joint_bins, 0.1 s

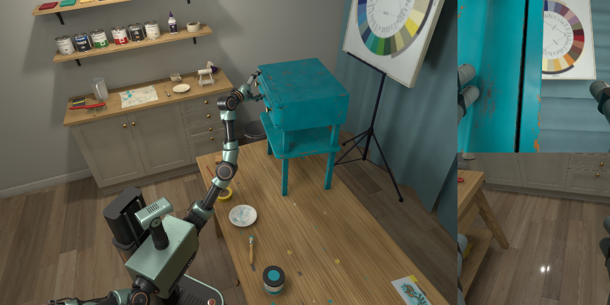R joints 43 135 113 -76 72 -45, 381 -492 282, 74 -41 -53, -49 -87 -2, 126, tips 0 -75 146, 12 74 147, -12 74 147. L joints 148 30 41 -51 -73 161, 220 750 605, 30 95 0, -1 0 100, 110, tips 0 64 146, 12 -63 147, -12 -62 147. Torso joints 317. Camera 809 -561 1324, -41 67 -62, 88 47 -9

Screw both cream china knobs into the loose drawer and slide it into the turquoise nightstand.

128 128 128 128 128 128 255 128 128 128 128 128 128 128 128 128 128 128 128 128 128 128 219 128 128 128 128 128 128 128 128 128 128
